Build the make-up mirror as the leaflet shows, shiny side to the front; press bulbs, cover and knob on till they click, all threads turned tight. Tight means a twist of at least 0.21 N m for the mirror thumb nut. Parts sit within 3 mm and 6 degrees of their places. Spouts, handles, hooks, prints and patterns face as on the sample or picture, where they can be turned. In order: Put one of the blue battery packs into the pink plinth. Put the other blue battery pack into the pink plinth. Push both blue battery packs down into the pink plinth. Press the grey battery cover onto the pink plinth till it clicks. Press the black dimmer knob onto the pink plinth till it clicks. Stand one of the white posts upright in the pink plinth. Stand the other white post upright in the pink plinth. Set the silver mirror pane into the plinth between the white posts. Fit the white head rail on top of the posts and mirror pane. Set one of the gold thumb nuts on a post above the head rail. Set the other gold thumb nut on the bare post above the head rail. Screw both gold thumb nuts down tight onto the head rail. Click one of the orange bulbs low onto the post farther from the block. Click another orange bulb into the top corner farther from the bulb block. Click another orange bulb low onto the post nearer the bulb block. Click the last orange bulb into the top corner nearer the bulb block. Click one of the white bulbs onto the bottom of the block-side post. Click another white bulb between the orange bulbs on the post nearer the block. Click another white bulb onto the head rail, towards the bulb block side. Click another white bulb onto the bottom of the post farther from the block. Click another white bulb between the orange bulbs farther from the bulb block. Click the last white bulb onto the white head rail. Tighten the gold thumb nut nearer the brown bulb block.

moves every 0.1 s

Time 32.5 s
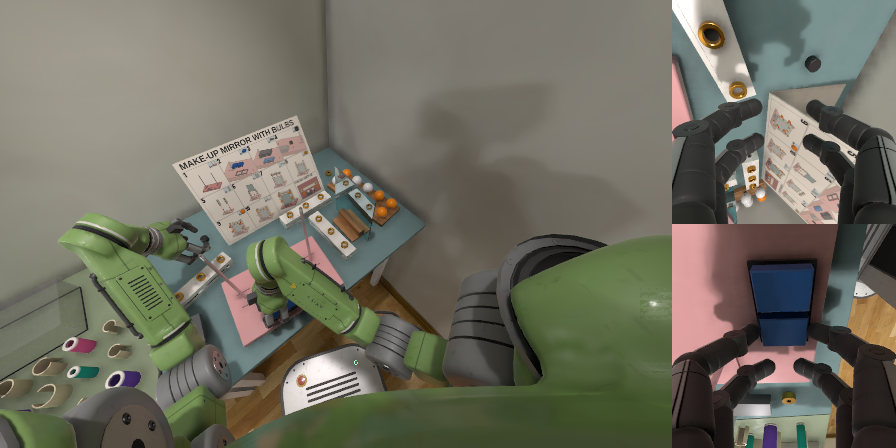C555 R456661290478597486554500416043t518471647i518530647m482517645r482483644e531632265 L400640332501587550433464565039t518527647i518473646m482473646r482527647e437629249

R501490500i500486499r500500502
R503490500501500499500t500502499m500499502
R506496502503500496500t500502499i500498499
R508500504505500493500t500508498i500494497m500491497r500509497
R509501504506500491500t500509498i500494497m500490496r500510497
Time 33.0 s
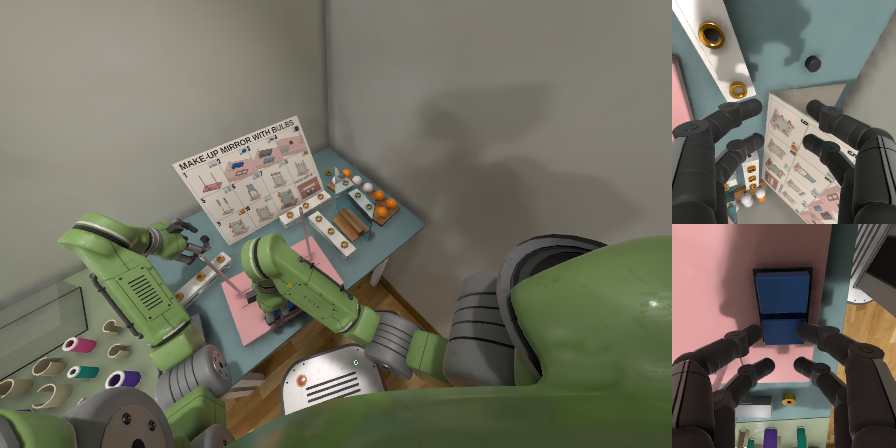C555 R458658291483598490554500416028t518475646i518519646m482516646r482484646e530629265 L400640332501587550433464565039t518527647i518473646m482473646r482527647e436629249

R510501504506500490500t500500501i500499501m500499500r500501501
R511501505506500490500t500501502i500499502m500504502r500496502
R510501504505499492500t500501501
R507501503504499495500m500503501
R504502502503500497500t500505500
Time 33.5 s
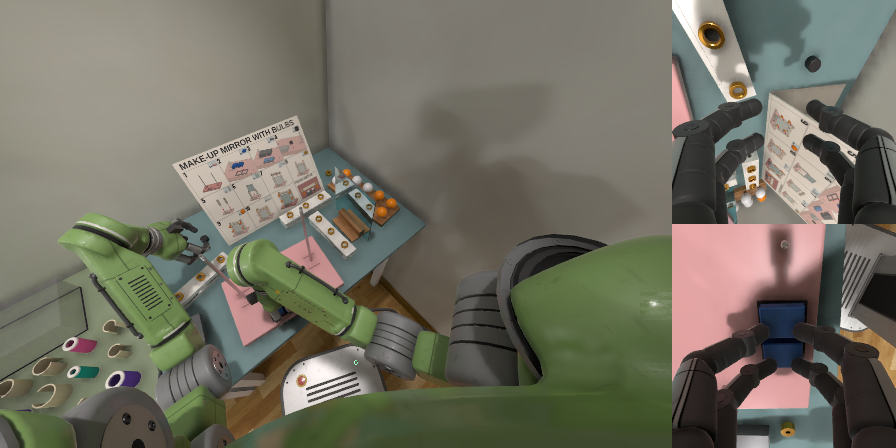C555 R463659294498600498555500416020t518480646i518516647m482514646r482485646e530623264 L400640332502587550433464565039t518527647i518473646m482473646r482527647e437629249

Rt500504499i500493498m500494498r500507498
R501502499t500510497i500485494m500485494r500515494
R501504499t500499500i500499500m500501500r500500501
R501505500t500499501i500505502r500494502
R501506500
